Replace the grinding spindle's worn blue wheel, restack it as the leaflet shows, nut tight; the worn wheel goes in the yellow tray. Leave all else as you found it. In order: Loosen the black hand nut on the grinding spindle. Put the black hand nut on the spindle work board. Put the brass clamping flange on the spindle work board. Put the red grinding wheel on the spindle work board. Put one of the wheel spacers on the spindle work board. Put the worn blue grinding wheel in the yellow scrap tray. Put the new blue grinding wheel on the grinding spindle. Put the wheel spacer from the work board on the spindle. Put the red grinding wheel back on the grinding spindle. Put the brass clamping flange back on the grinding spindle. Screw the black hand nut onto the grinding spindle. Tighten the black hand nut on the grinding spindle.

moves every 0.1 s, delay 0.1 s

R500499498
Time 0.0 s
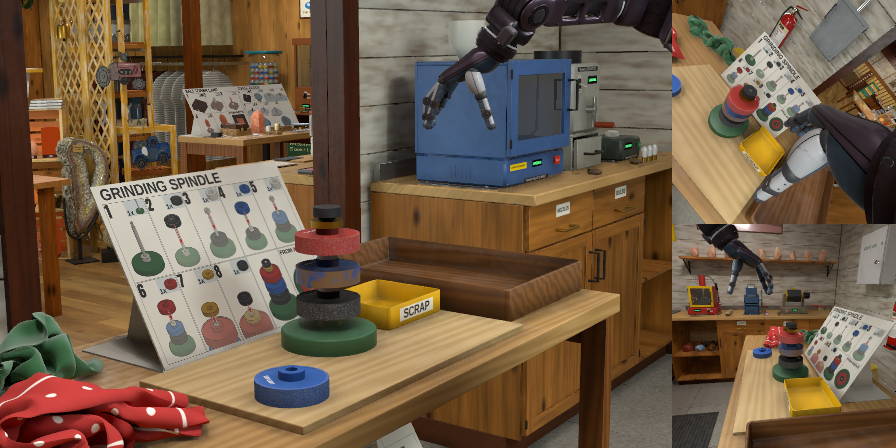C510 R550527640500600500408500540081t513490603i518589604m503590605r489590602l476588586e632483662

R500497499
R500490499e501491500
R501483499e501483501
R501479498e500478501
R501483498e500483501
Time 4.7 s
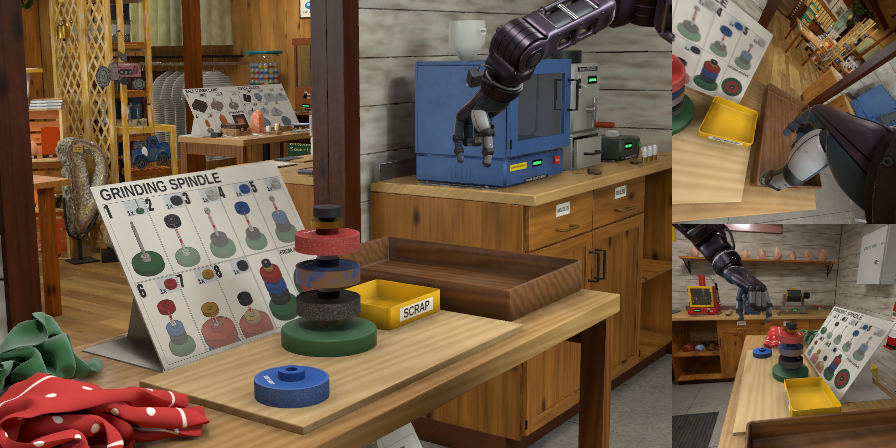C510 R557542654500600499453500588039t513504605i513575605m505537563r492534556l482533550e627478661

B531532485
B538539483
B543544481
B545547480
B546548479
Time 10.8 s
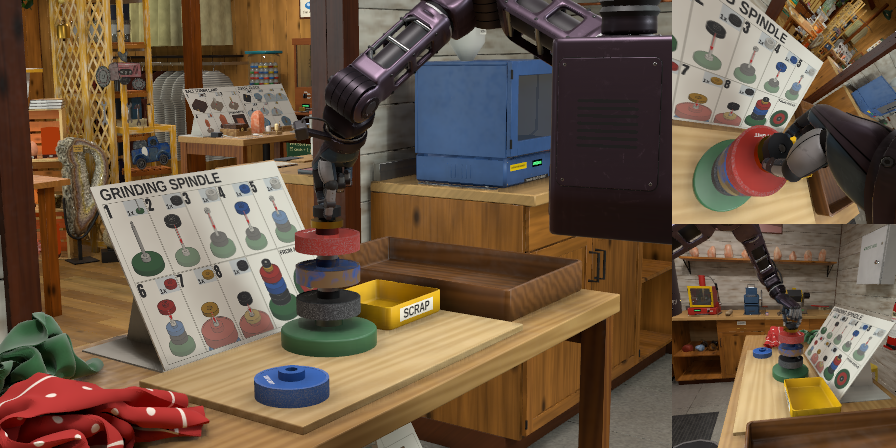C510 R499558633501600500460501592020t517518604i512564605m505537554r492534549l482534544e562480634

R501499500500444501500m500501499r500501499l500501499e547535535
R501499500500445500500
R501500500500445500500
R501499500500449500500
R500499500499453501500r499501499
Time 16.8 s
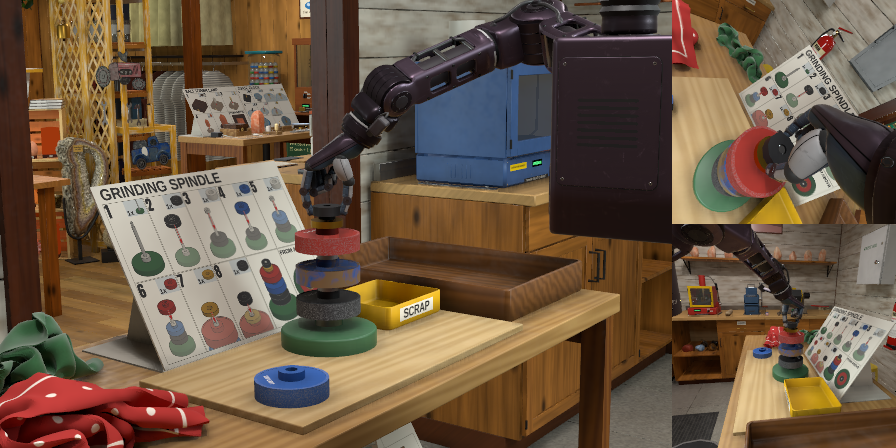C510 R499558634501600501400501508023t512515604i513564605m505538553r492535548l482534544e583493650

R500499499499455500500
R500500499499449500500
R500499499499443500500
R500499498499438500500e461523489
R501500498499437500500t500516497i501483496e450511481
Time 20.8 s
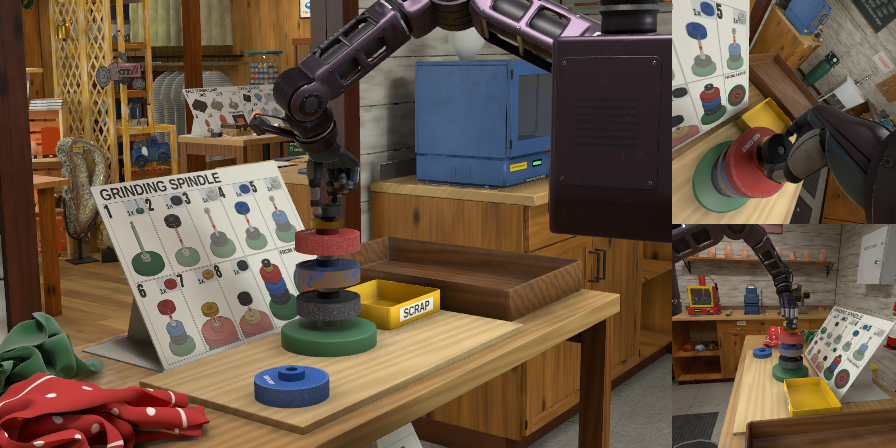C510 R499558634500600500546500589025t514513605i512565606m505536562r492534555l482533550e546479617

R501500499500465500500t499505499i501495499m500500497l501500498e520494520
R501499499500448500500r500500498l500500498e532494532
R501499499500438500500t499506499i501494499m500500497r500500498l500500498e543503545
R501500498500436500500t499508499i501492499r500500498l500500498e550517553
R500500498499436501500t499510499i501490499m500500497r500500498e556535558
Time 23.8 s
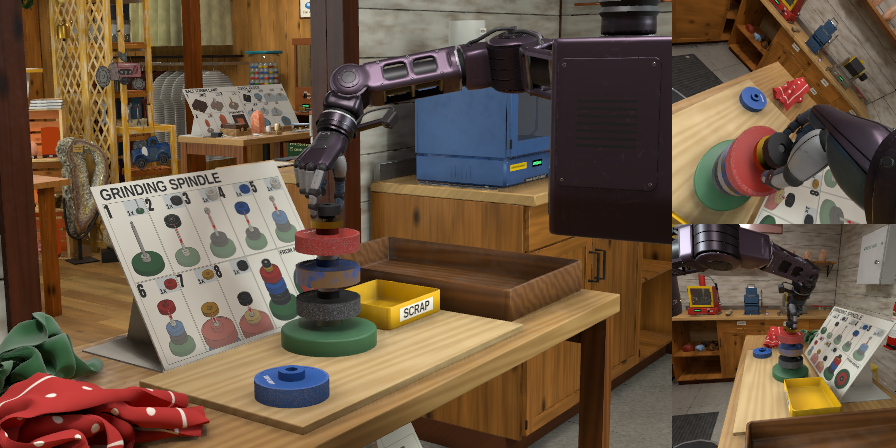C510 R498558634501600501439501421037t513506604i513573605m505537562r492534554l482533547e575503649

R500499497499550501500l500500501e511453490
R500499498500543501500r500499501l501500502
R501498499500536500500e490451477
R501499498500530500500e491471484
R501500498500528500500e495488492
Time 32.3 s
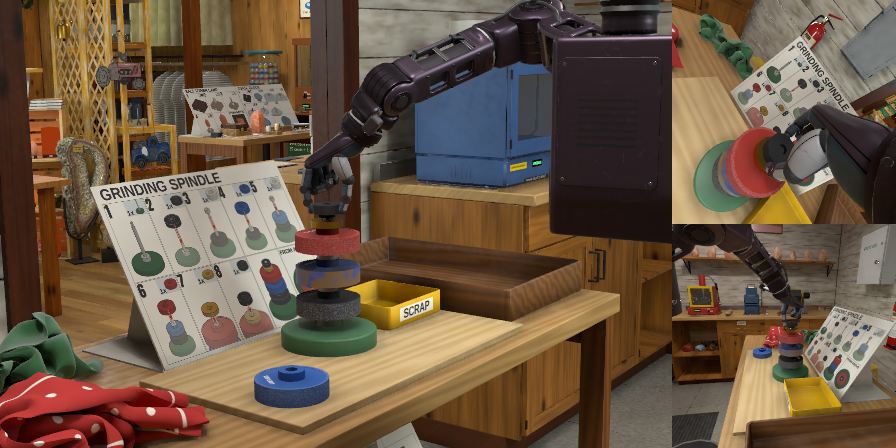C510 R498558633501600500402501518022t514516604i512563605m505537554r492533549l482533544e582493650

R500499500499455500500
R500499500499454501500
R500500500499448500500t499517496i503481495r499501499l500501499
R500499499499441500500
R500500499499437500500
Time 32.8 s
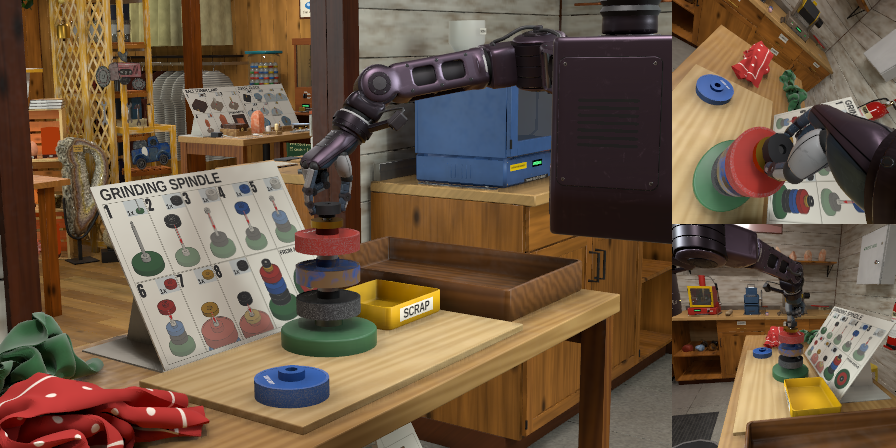C510 R498557634501600501417501445023t515515604i513563605m505538553r492534548l482534543e582505652

R500500498499439500500t498513498i501485497r500501500e449504479
R500499498499457500500t499504499i500495499r501500500e460489480
R500499498500478500500t500499500i500501500e476484487
R500499499500493499500t500497500i500504500r500499500
Rt499496500i500505500
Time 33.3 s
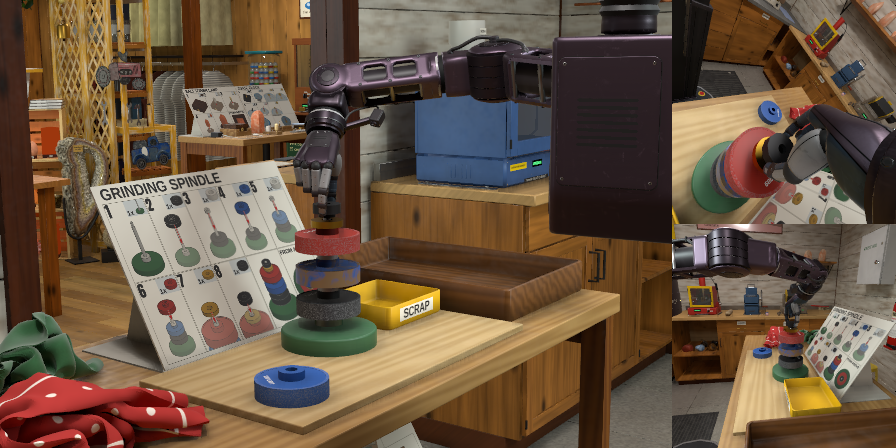C510 R498557633499600499480499402025t515514604i513564605m505538553r492535547l482535543e564507645

Rt499491500i500509500m500499504r499499503l500499501
R500500498501500500500t499493500i500506500m500500505l500499504
Rt499496500m500500505r500500506
Rt499499500m500500505
R501499499m500499504l501499504
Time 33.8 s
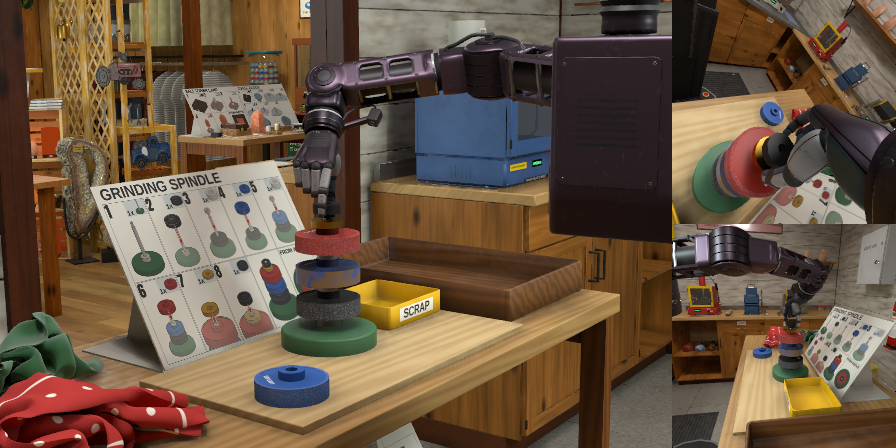C510 R498557633500600500482500402037t514506604i513573605m505538557r491534551l482533546e563506644

R501499499500512500500m500499503r500500502
R500499499500532500500m500500502r500500502e529489513
R501499499500550500500m500500501l500500501
R502499499500558500500
R502499498500557501500e535471507
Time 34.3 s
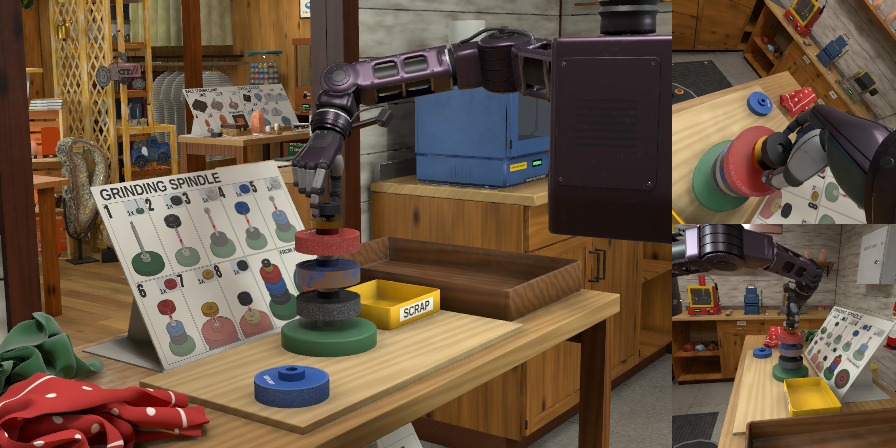C510 R498558634501600501450501413037t513505604i513573605m505537562r492534555l482532550e572503648

R500499497500555501500
R499499497500550501500e505447485
R500499497499541501500
R501498499499533501500e491462480
R501498499500529500500e494480487
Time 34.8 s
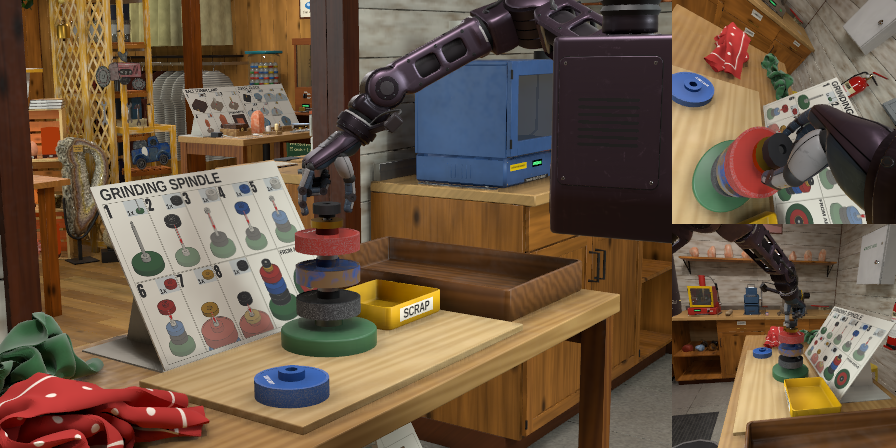C510 R498558634500600500402501480037t513505604i513573605m505537562r492534555l482533550e579483645

R501499499500530500500e497495496
R500500498500537500500e498509504
R499500498500546500500e495523510
R498499499501554501500e487531509
R499498500501558501500
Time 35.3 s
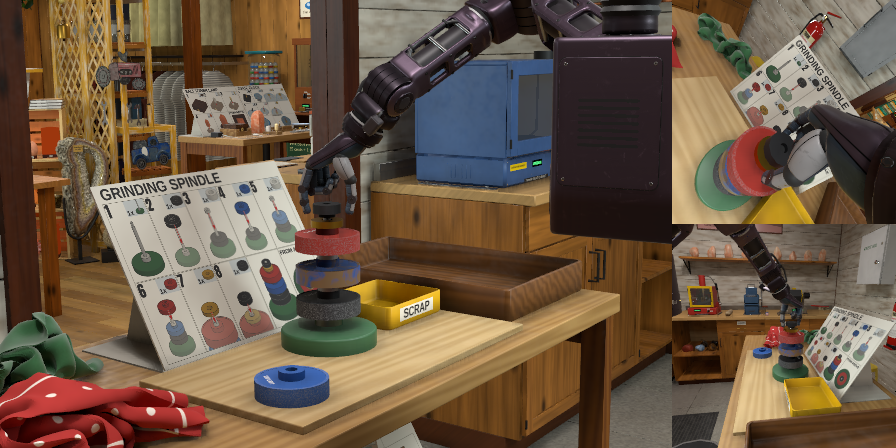C510 R499558633501600499406501535037t513505604i513573605m505537562r492534555l482533550e577482644

R500499499500559500500
R500499498500559499500e454486469
R500501497500559499500e450475455
R500499498501561499500e450471445
R500498498501560500500e457487452
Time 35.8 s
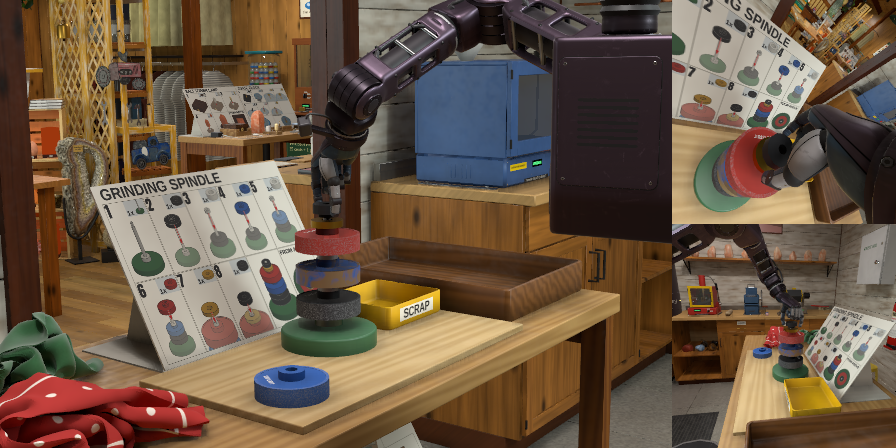C510 R498558634500600499474501597037t513505604i513573605m505537562r492534555l482533550e560483635

R501498499501559500500t500503500i500497500e461496454
R501499499500543500500t500512500i500488500e472499464
R499498498500519500500t500505500i500495500
R500498498500501500500t500501500
R501499498500495500500t500501500i500497500
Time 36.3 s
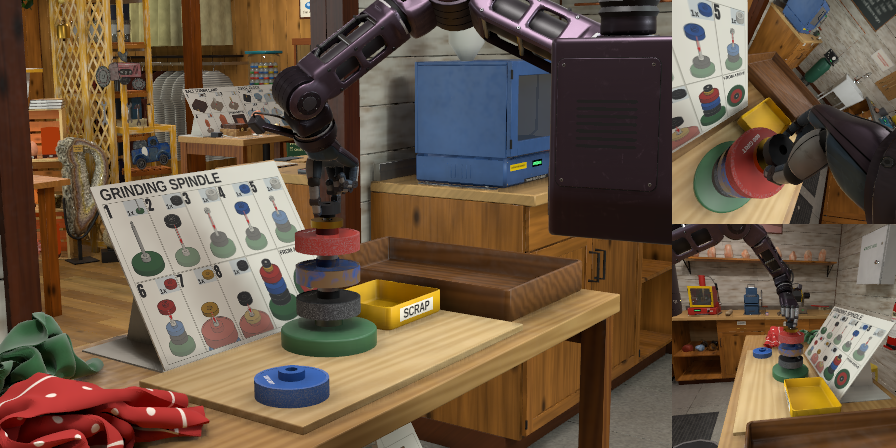C510 R498558634500600500549500587027t513512604i513566605m505537562r492534555l482533550e545479616

R501499499500493500500t501508499i501489499m500500499r500500499l500500499
R500499498500491500500t501515498i502483497m500500497r500500497l500500498
R500500499500476500500t501517497i502482496l501500498e512493511
R500500499500457500500t501519497i502481496m500500497l501501498e525495528
R501499499500443500500m500500497r500500498l501501498e537496538
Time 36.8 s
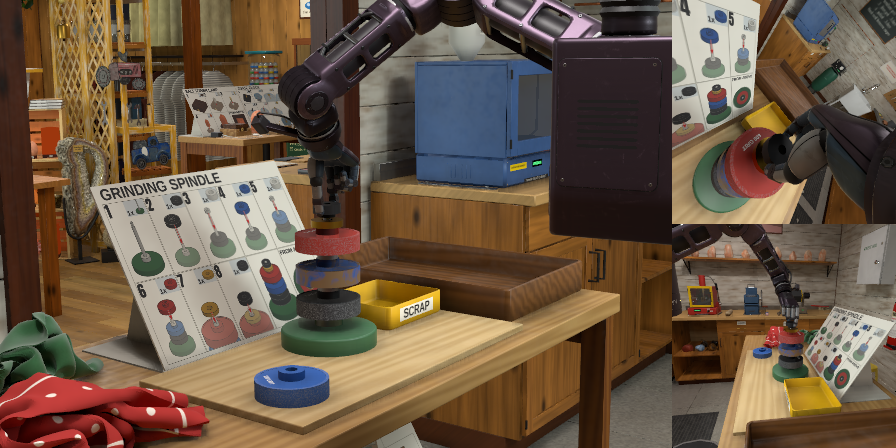C510 R499557634500600500534500594023t513514604i513563605m505537560r492534553l482533548e548477618

R501500498500438500500r500500498l500500498e545509548
R500500498500436500500t500518496m500500497r500500498l500500498e552524555
R500500498499436501500e557541558
R500500499499436501500t499517496i502480495m500500498r500500498l500500498e555539547
R501500499500437501500m500500498r500500498l500501498e550536535
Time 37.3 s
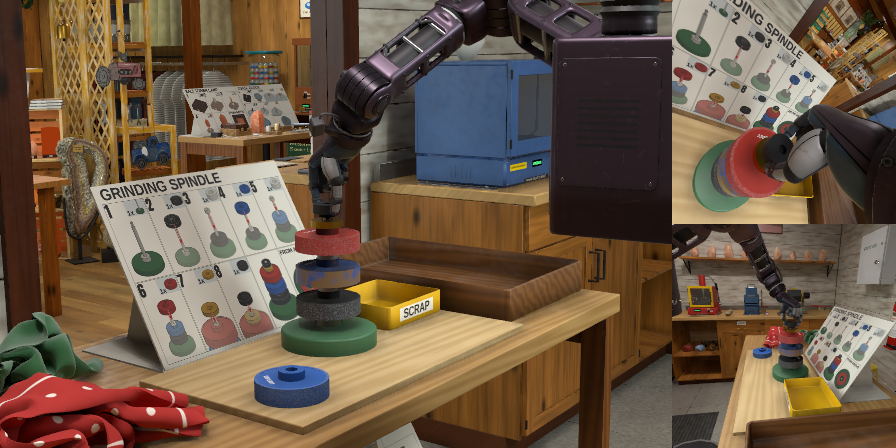C510 R498557634501600500440501580023t514515604i512563606m505537555r492534551l482533545e568483640

R501500498500441500500
R501500499500448500500
R500500499499453500500t498516496m500501499r500501499l500501499
R500500499499455501500e508525508
R500500500499456501500e503535508
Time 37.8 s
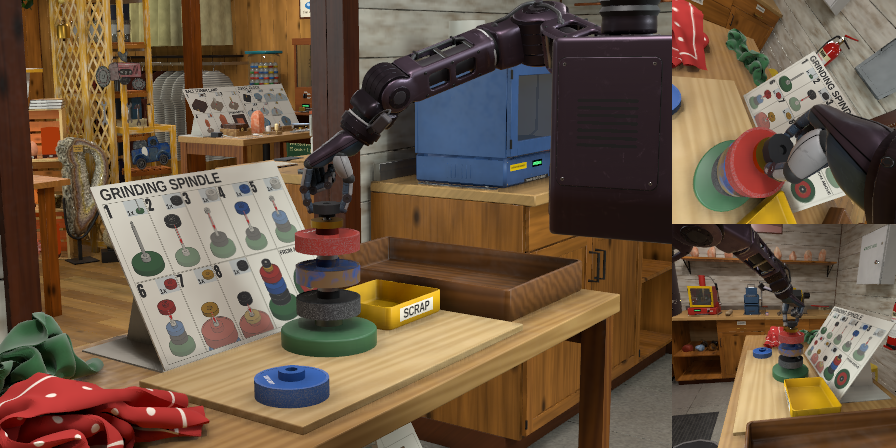C510 R498557633501600501400501501023t514515604i511563605m505537553r492534548l482534543e583494650

R500500500499453500500
R500500500499447500500t498518496r499501499
R500500499499441500500
R500500499499438500500e456514485
R500500499499441499500t498512498i502486497e448499478
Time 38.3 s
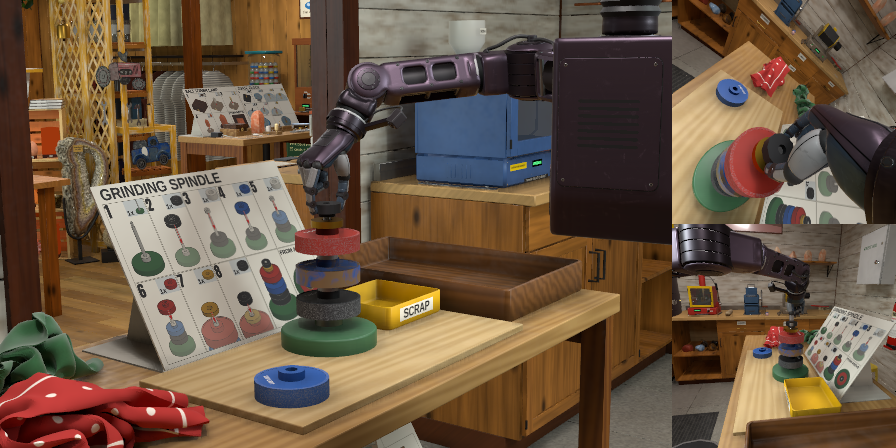C510 R498557634500600501431501428023t514515604i512563605m505538553r491535547l482535543e578509651

R500500498499460499500t500503500i501496500e461486480
R500499499499479500500t500498500i500501500
R500499499500493500500t500497500i500503500
R501499499t500495500i500506500r500500501
Rt499492500i501509500m500499504l500499501
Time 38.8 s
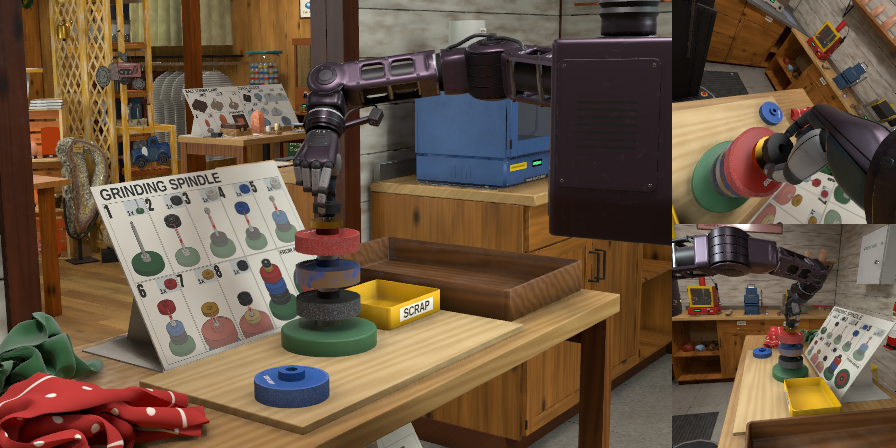C510 R498557634499600500482499402026t514513604i511566605m505538553r491536547l482535543e564506645

Rt499494500i501507500m500498506r500499505l500498505
Ri501503500m500499506r500499504l500499503
Rm500500505l500499502
R500499498500505500500m500501504r500499503l501499502e503496502
R500499499500524500500e521490510
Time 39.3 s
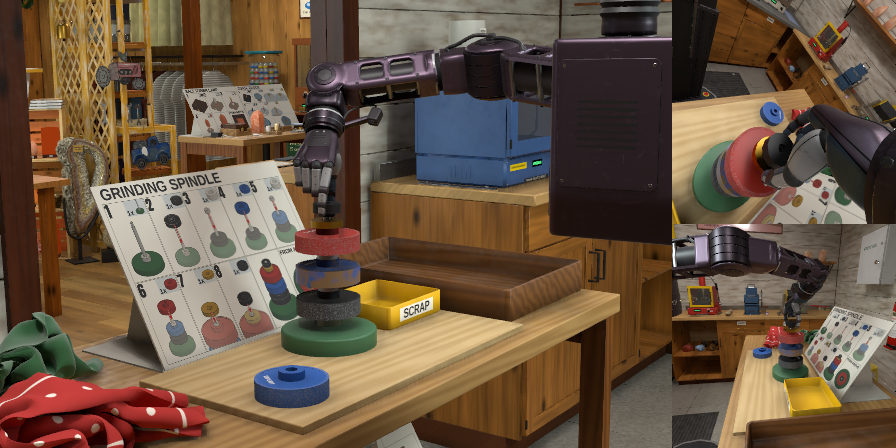C510 R498557634500600500482500402037t513506604i512574605m505536560r491534552l481533546e564506644

R501499499500544500500m500500501l501499502
R502500499500556500500r500500502
R502499499500559501500l500500501e539473510
R501499498500555501500
R500498497500552501500e511450489
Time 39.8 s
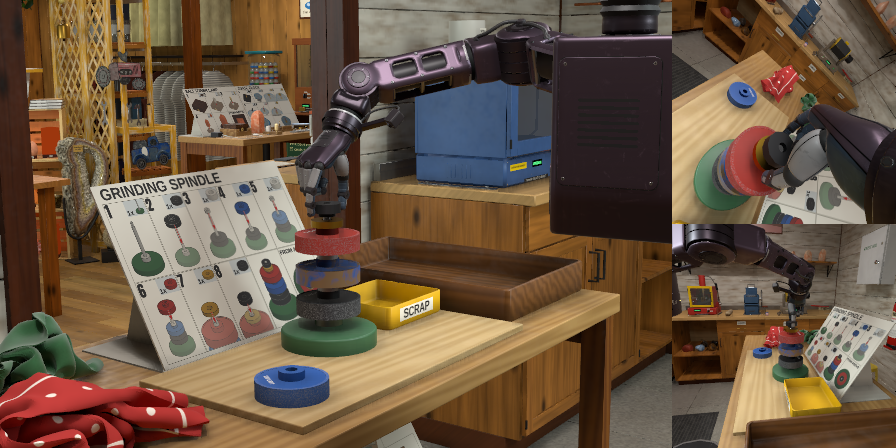C510 R498558634501600501426501432037t513506604i513573606m505537562r491534555l482532549e578499650

R500499496499544501500l500501501
R500498498499536501500e491455478
R501499499499531500500e493474485
R501499499500529500500e496488492
R501500498500533499500e498503501
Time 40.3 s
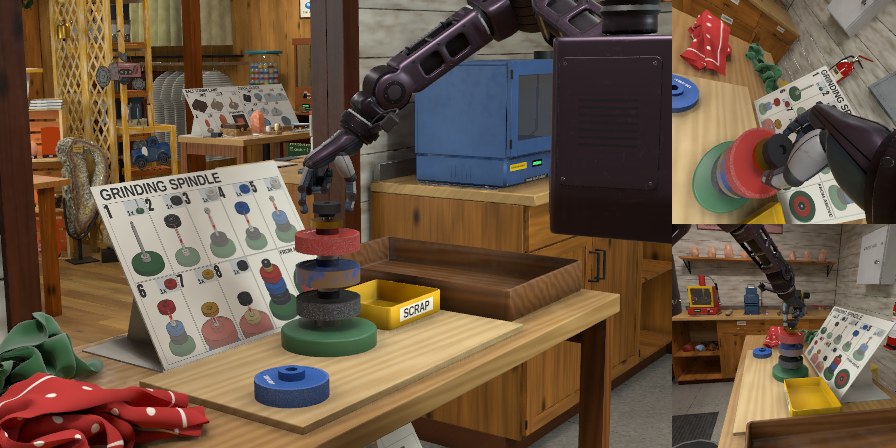C510 R498557633500600500400500495037t513506604i513573606m505536562r491534555l482533550e578479643

R500499498500543500500e498517508
R499499499501552501500e491528510
R498498500501556501500e480528504
R499499499501558500500e467512490
R500500498500559500500e457494475
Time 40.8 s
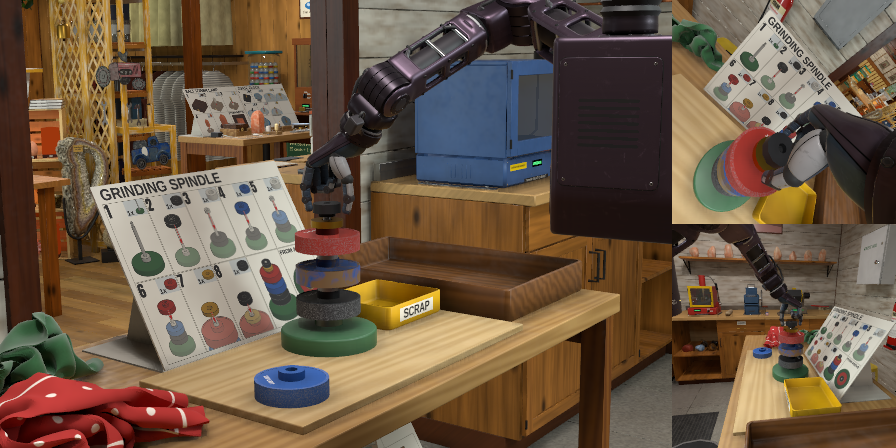C510 R499557634500600500421500561037t513506604i513573606m505536562r491534555l482533550e574486645

R500500497501559499500e451477459
R501500498501560499500e450471448
R500498499501560500500e454482450
R501498499501560500500e460494454
R500499498500552500500t500510500i500491500e467499459
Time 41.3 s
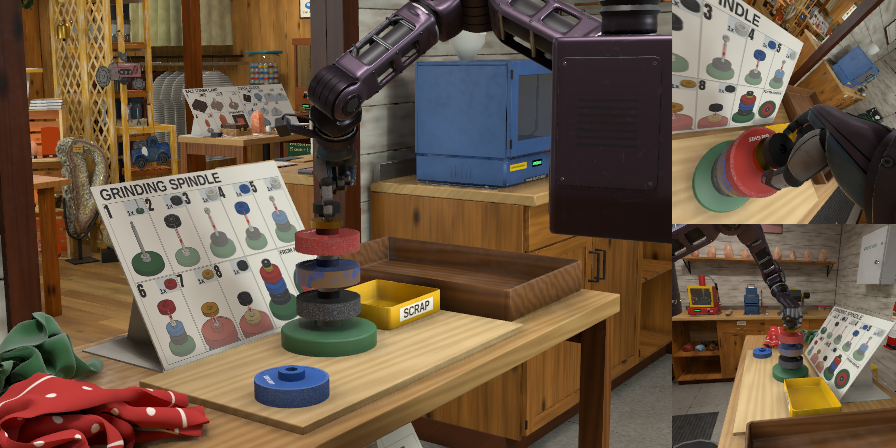C510 R499557634500600500505500600037t513506604i513573606m505536562r491534555l482533550e554479627

Rt500512500i500489500
R499498498500508500500i500489500
R501499499500497500500t500503500i500498500
R501499499500494500500t501509499i501491499m500500498r500500498l500500498
R501499498500492500500t501516497i502485497m500500497l501500498
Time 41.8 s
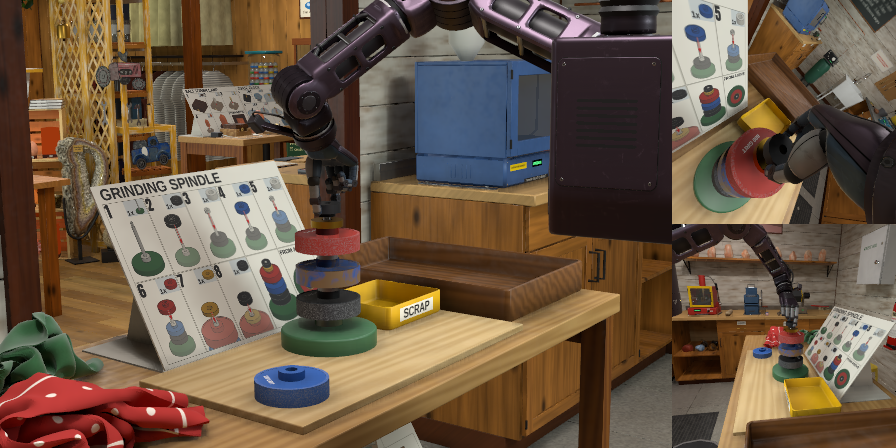C510 R498557634500600500547500588026t513513605i512566606m505536562r491534555l482533550e546479617

R500499498500483500500i502487497r500500497
R501500499500464500500t500513498i501489498m500500497l501501498e520493520
R501499499500448500500t499509499i500492499r500500498e532494532
R501499499500439500500t499510499i500491499m500500497r500500498l500500498e542502544
R501499499499437500500t499512498i501489498r500500498l500500498e549518553
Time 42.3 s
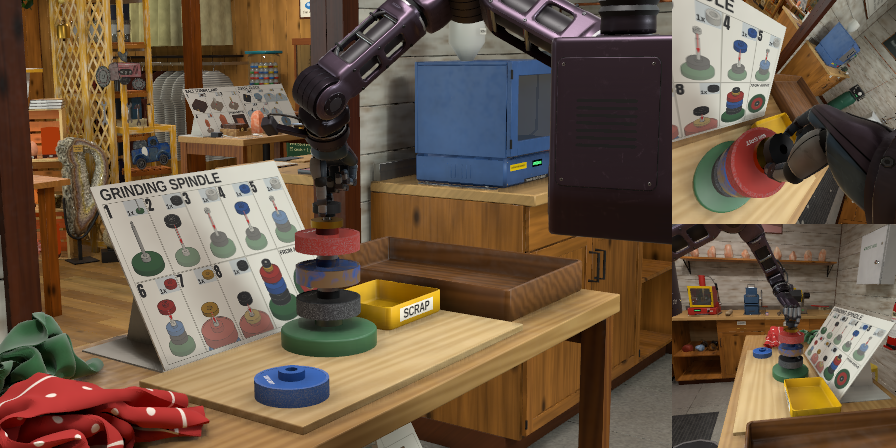C510 R498557633501600500506500600024t514514604i513564605m505537558r492534552l482534547e552476623

R500500499499436500500t499514498i502487498m500500497r500500498e556535559
R500499499500437501500t499515497i502485497r500500498l500500498e556541552
R500499499500436501500t499517497i502484497m500500498r500501498e553538540
R501499499500439501500t499519496i502482496m500501498l500501498
R500499499500444501500i503482496r500501499
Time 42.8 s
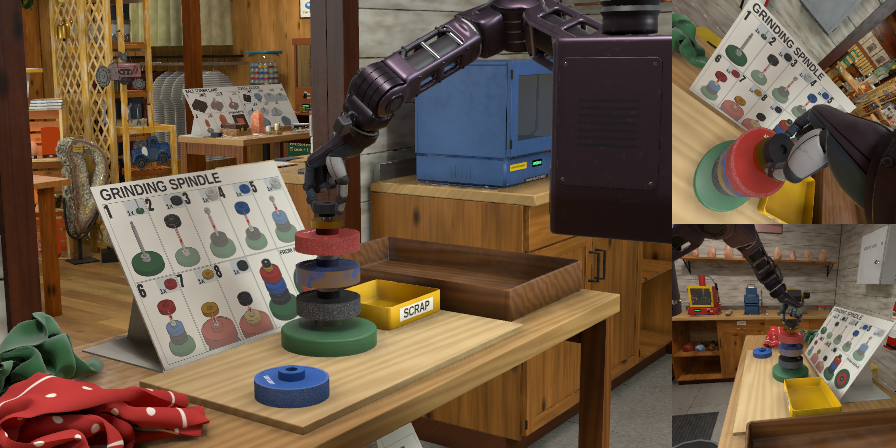C510 R498557633501600500418501557023t514515605i512564605m505537554r492534549l482533544e575489646

R500499500500450501500r500501499
R499499500499454501500e511522509
R499499500499454500500e505534509
R499500500499453500500
R499500500499448500500r500501499l500501500
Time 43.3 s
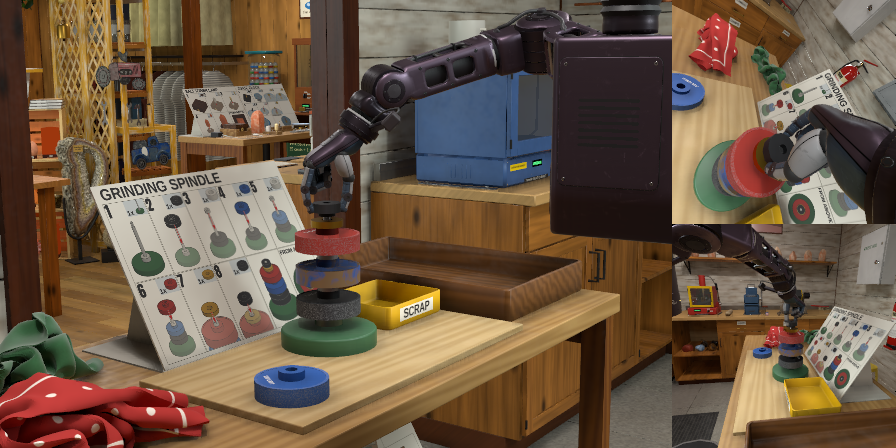C510 R499557633501600501402501478023t513515605i513564605m505538553r492535548l482535543e584499652

R499499499499442501500
R499499499499438501500
R500500498499439500500t498516496i501484496e452503480
R499500498499453500500t499507499i500492499e456489479
R499499498500473500500t500499500i500501500e472484485
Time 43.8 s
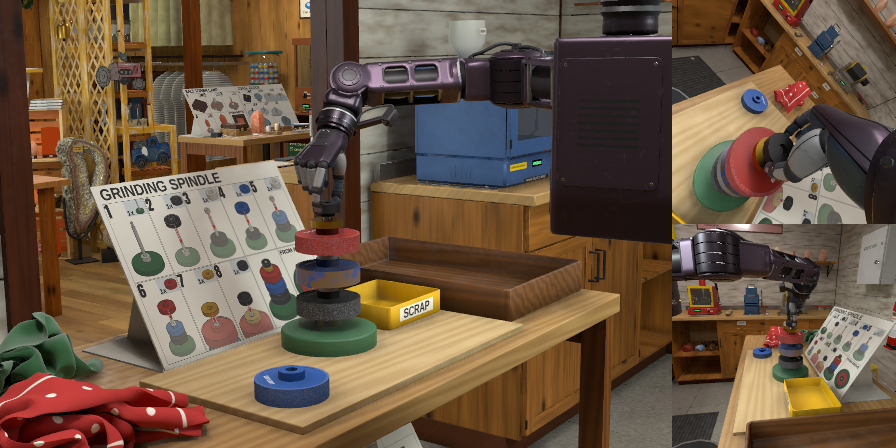C510 R499557634500600500459500409023t514516605i513564605m505538553r492536547l482535543e571510648

R500499498500490500500t500497500i501503500
R501499499500497499500t500496500i501505500
Rt499491500i500509500m500499503r500500501l500498502
Ri500506500m500500505r500498505l500499503
Rt499495500m500500506r500499504l500499503
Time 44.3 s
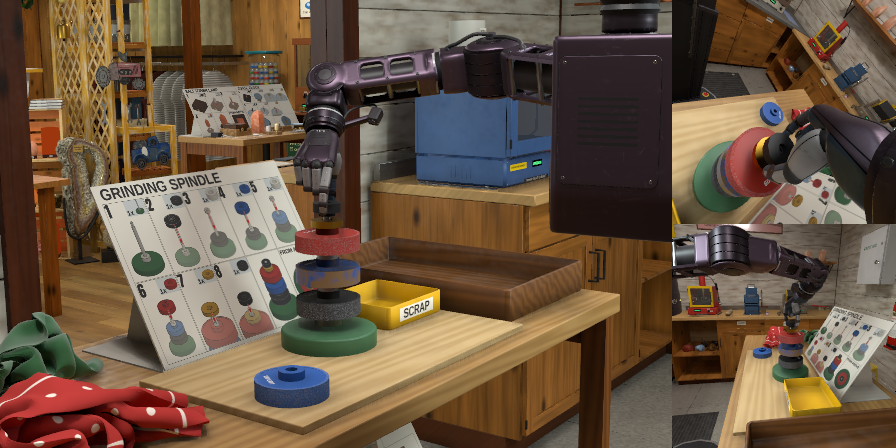C510 R498557634500600500482500402031t514510605i513570605m505537553r492536547l481535543e563506644

R500500498500506500500t499499500m500500505
R501500498501526500500i499500500m500500504r500498503l501498503e524490511
R501499499501545500500m500500503r500498503
R502498499500556501500l501499503e545478516
R501498499500558501500r500500502
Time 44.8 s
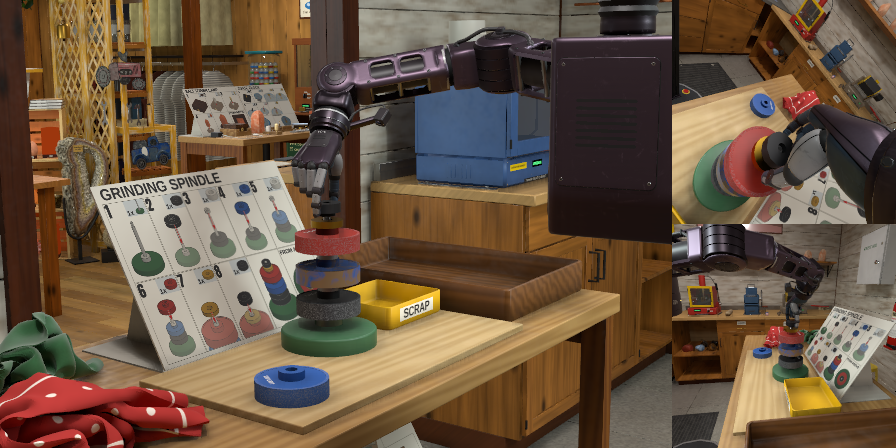C510 R498557634501600501455501411037t513505605i512573605m505537561r492533553l482532548e570503648

R500499498500556501500e526461499
R499499497500553501500r500501501
R500499497500544501500
R501498498499536501500e493459480
R502499499499530500500e495477487
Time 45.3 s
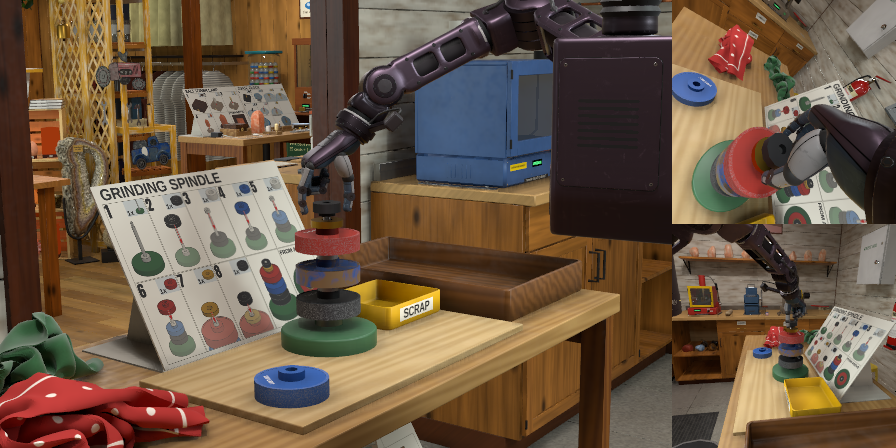C510 R498557634501600501403501477037t512506605i512573605m505537562r492534555l482532550e579484645

R501499499499529500500e497492495
R501500498500535500500e498506502
R499500498501544500500e496520509
R498499499501552501500e489530510
R499498500501557501500e477525502
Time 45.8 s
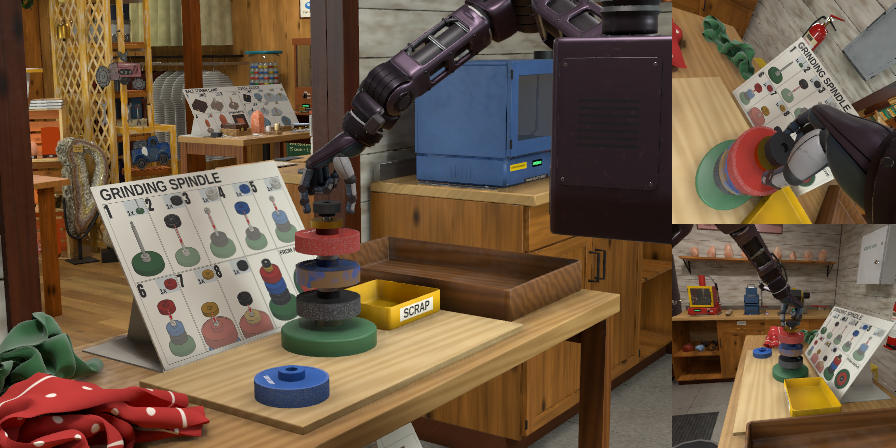C510 R499558633501600500405501532037t512506605i512573605m505537562r492534555l482532550e577481643

R500499499500559501500e465508487
R500500498500560500500e455489471
R500500497500559499500e451475456
R500499498501559499500e451473447
R500498499501560499500e455486451
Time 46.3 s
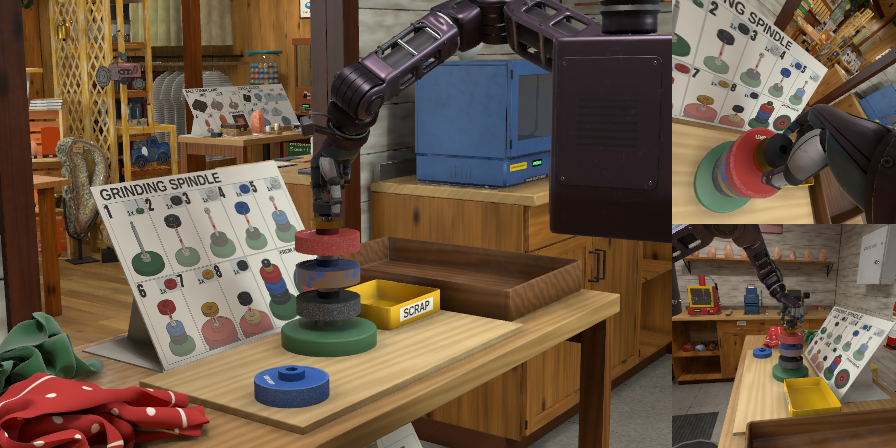C510 R498558634500600499470501596037t512506605i512573605m505537562r492534555l482532550e561483636

R501498499501560499500e460496454
R501499498500547500500t500510500i500488500e469500462
hold
R499499498500504500500t500509500i500488500
R501499498500496500500t500498500i500498500
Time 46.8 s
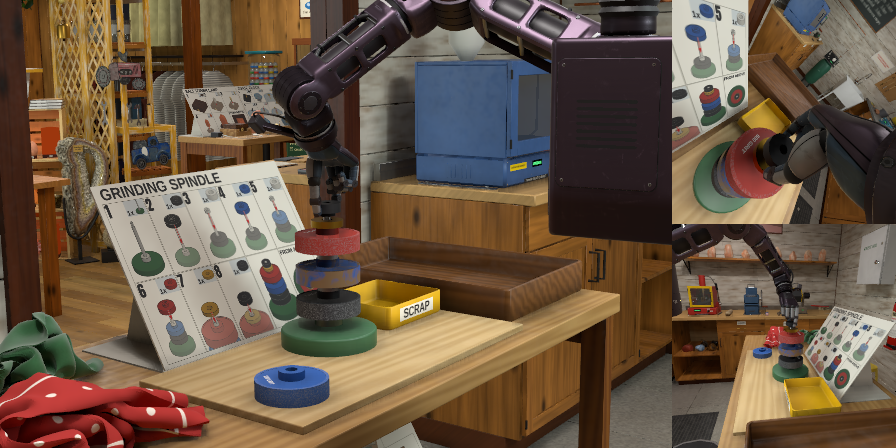C510 R498557634500600500549500587027t512512605i512566605m505537562r492534555l482532550e546479616

R501499498500493500500t501504499i502491499
R500499498500491500500t501512498i502485497m500500497r500500498l500500498
R499499498500481500500t501518497i502482496
R500499498500465500500r500500497l501500498e520493521
R501499498500450500500t501519496i503480495m500500497l501500498e531494532
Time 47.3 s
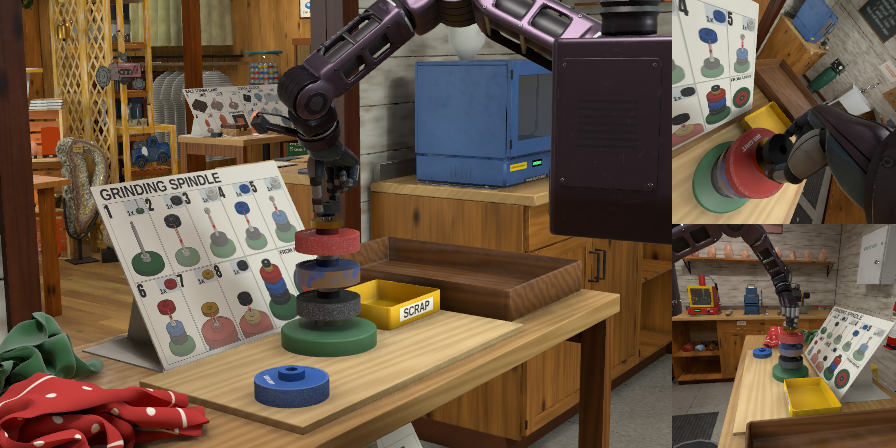C510 R498557634500600500536500593024t513513605i512563605m505537560r492534554l482532548e547477617

R501499499500444500500r500500498e539502542
R501499498500443500500t500518496m500500497r500500498l500500498e545516549
R500500498499443500500m500500498r500500498l500500498e551533556
R500499499499444501500e552540551
R501499499500444501500m500500498r500500498l500501498
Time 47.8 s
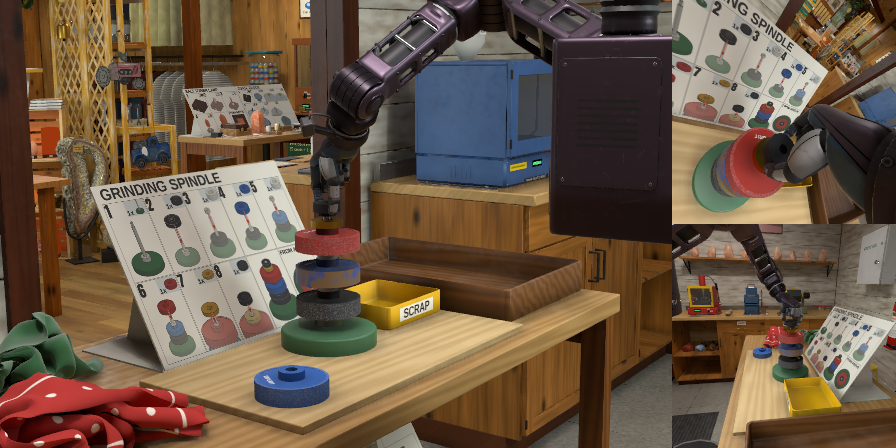C510 R498557634501600500452501588023t514514604i513563605m505537556r492534551l483533545e565481637

R501499498500444501500e542526527
R500499498500444500500
R500499499499447500500m500501498r499501499l500501499
R500499499499452501500
R500499499499455501500e509523508
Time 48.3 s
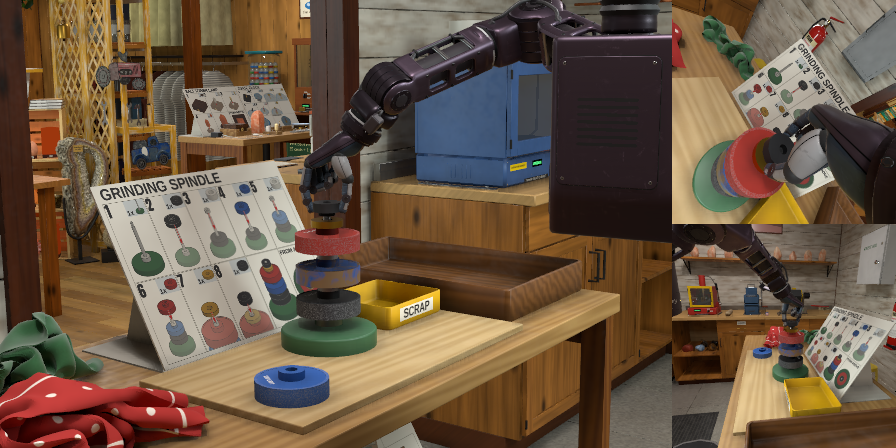C510 R498557634501600501401501516024t514514604i513563605m505537553r492534548l482534543e582493650

R500499500499455500500
R500499500500453500500t499518496r500501499l500501500
R500499499500449500500
R500500499500446500500
R500500499499449500500
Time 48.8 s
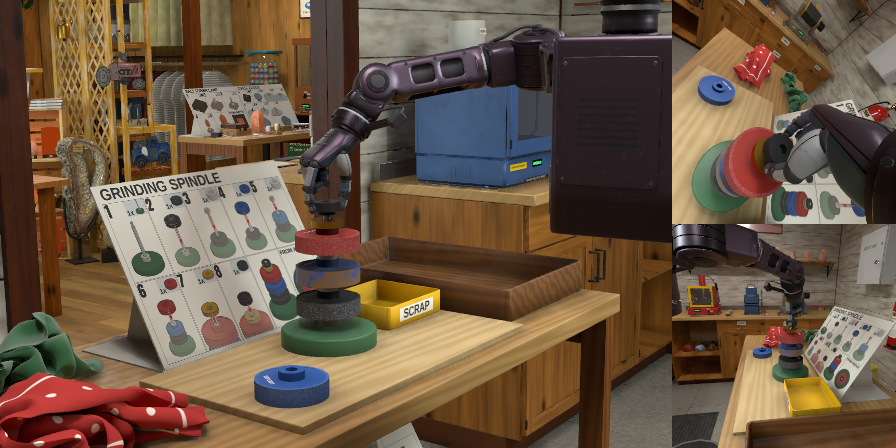C510 R498557634500600501418501443024t514514604i513563605m505538552r491535547l482535543e581505652

R500500499499459500500e468509488
R500500499499466499500
R500500498500470499500e469489484
R500500499500477499500e475482485
R500499499501488499500
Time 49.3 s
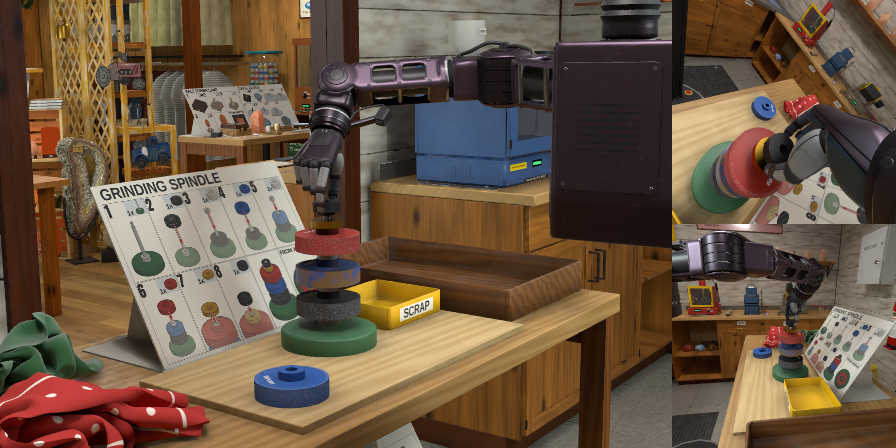C510 R498557633500600499472499404024t513514604i513563605m505538552r491535547l482535543e567509646

hold
hold
hold
R500498499
R500496499
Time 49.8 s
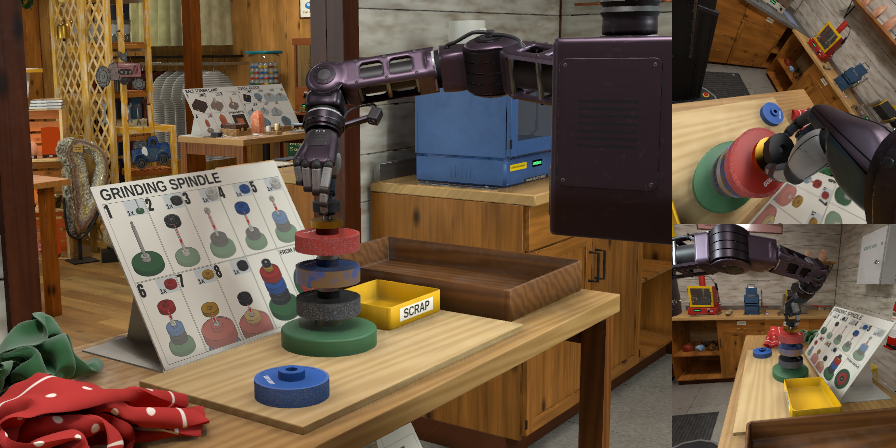C510 R498557633500600500482500402024t513514604i513563605m505538552r491535547l482535543e563505644

R500495499
R500494499t501517497r500501499e500494499
R500495499e500494499
hold
hold
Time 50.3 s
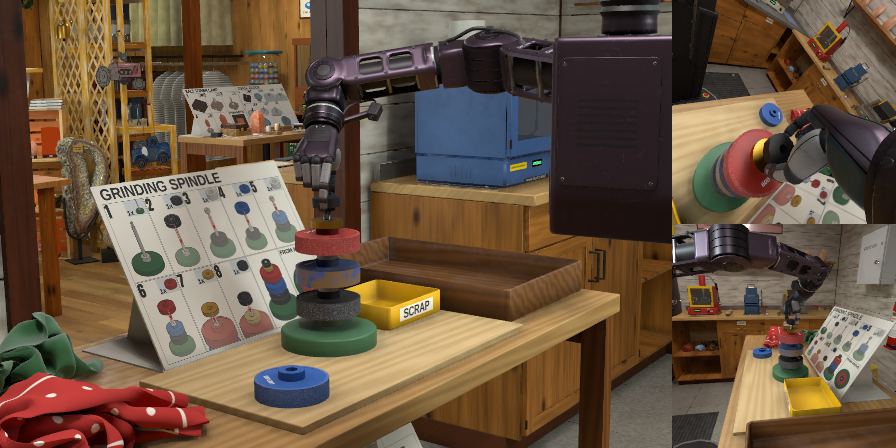C510 R498555634500600500482500402024t513514604i513563605m505538552r492536547l482535543e563503644

R500497499
R500487498e500487497
R500476497500501501500e500475495
R499475492500507501500e505475498
R498482486500513500500e511483502
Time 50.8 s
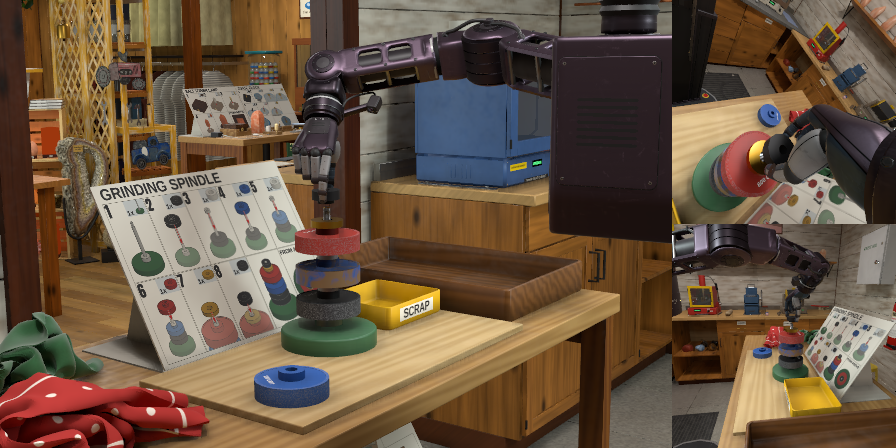C510 R498551634500600500482500402024t513514604i513562605m505538552r492536547l482535543e563499643

R496492482500518499500e515494506
R495497480500520500500e516501509
R494500479500521500500t502518496e515505509
R495500479500521500500e514501507
R495501479500521500500e512496504
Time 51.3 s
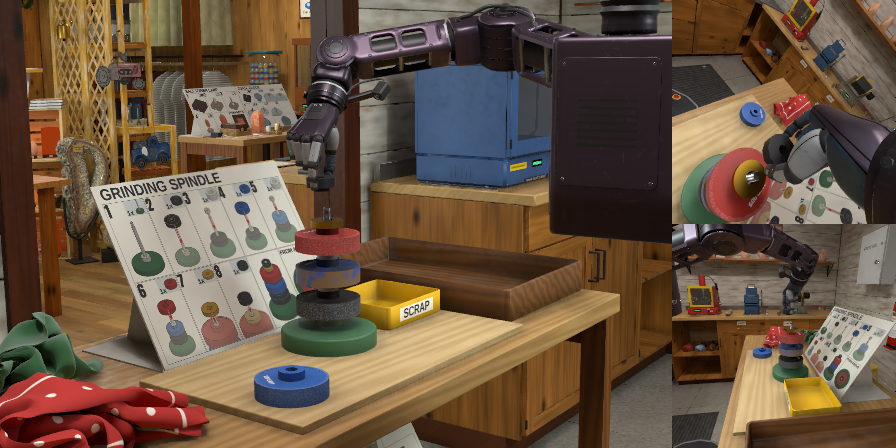C510 R496547626500600500456500410024t513514604i513562605m505538552r492536547l482535543e569495645

R495502480500521501500e509489501
R496504481500521501500e507486499
R496508482500521500500e504486497
R495522478500521500500e495492495
R493538473500521500500e487496492
